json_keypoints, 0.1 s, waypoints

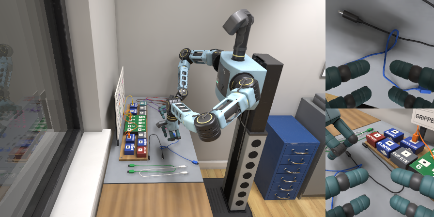R 415 -45 113, 54 75 -38, 80 -60 -4, 23, tips 19 -19 109, 19 19 109, -19 20 109, -19 -20 109. L 393 109 72, 2 -1 -100, 39 -92 2, 20, tips 19 18 109, 19 -18 109, -19 -17 109, -19 18 109. Base. Camera 524 1174 854, -7 -87 -48, -100 6 4
{"right": {"points": [350.0, -134.5, 158.7, 398.3, -32.0, 113.9, 432.3, -57.6, 112.2], "thumb": [18.6, -19.4, 109.3], "index": [18.6, 19.4, 108.9], "middle": [-18.6, 19.7, 109.0], "ring": [-18.6, -19.6, 109.3]}, "left": {"points": [389.6, 110.4, 192.2, 400.5, 90.3, 72.7, 384.8, 127.0, 71.8], "thumb": [18.6, 17.9, 108.8], "index": [18.6, -18.2, 109.1], "middle": [-18.6, -17.5, 108.9], "ring": [-18.6, 18.0, 109.0]}, "base": [0.0, 0.0, 0.000]}

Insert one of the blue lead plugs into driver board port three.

{"right": {"points": [336.3, -128.5, 150.9, 402.1, -33.6, 111.7, 431.9, -64.0, 111.4], "index": [18.6, 19.4, 108.8], "middle": [-18.6, 19.7, 108.9], "ring": [-18.6, -19.1, 109.0]}, "left": {"points": [376.2, 95.2, 181.9, 398.1, 82.0, 62.9, 381.6, 118.6, 62.6], "thumb": [18.6, 18.0, 108.9], "index": [18.6, -18.4, 109.3], "middle": [-18.6, -17.7, 109.1], "ring": [-18.6, 18.2, 109.1]}}
